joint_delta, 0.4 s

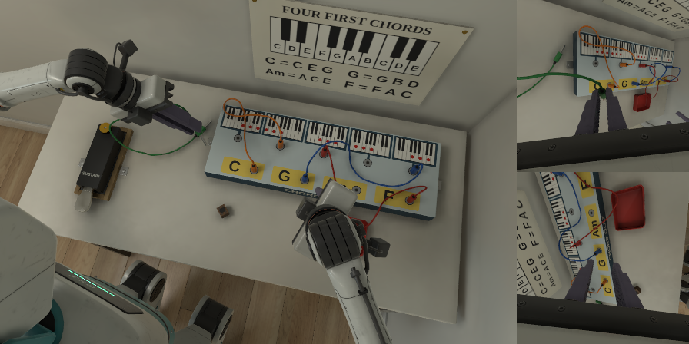R joints 85 70 -58 117 90 -90 -39, 470 -283 216, 41 19 -90, -91 11 -39, 36. L joints 89 35 -71 100 -88 76 92, 512 29 207, 24 -49 -84, 37 -75 54, 13. Torso joints 257. Base. Camera 246 -295 994, 28 18 -94, 45 -89 -3

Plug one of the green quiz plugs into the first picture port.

L538437414541298493399487 B500500500
